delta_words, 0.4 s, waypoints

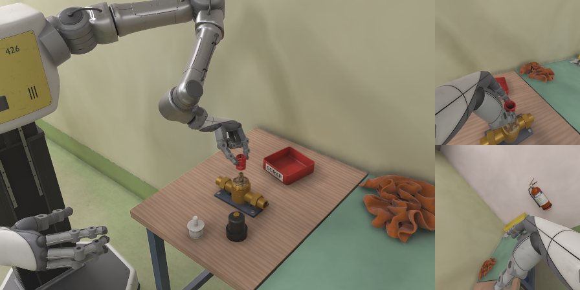R -257 535 576, 71 18 68, 70 -11 -71, 104, tips 9 -10 133, 25 112 135, 7 113 135, -11 113 131. L 38 716 1016, 38 80 -47, -78 0 -63, 10, tips 16 -33 134, 16 -70 135, 7 -47 73, -11 -44 64. Base. Camera 1665, -2 55 83, 100 3 0

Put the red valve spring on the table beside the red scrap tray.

R right 0 L right 11 up 6 away 75 ccw 8 close 10t501485495i502515495m500499495r500499497 B500500500
